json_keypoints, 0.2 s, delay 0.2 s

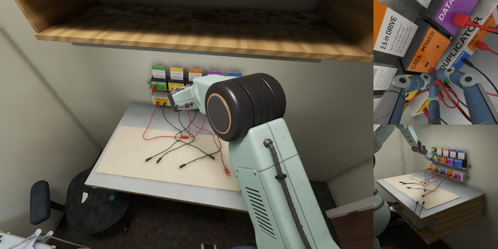R 695 301 1026, 83 -5 -55, -55 -3 -83, 7, tips 0 -7 143, 12 2 145, -14 4 146. Base. Head 8 50. Camera 46 221 1554, 64 9 -77, 14 -99 0
{"arm": {"points": [595.6, 306.5, 1091.9, 702.8, 301.3, 1036.7, 688.1, 300.6, 1014.4], "thumb": [0.0, -6.8, 143.1], "index": [12.1, 2.2, 145.1], "middle": [-14.4, 4.1, 146.1]}, "base": [0.0, 0.0, 0.000], "head": [0.141, 0.871]}

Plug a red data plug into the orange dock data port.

{"arm": {"points": [603.4, 307.4, 1093.4, 708.3, 301.2, 1034.5, 697.0, 300.8, 1017.9], "thumb": [0.0, 0.2, 139.0], "index": [-6.0, -3.8, 135.0], "middle": [4.6, -4.9, 135.2]}}
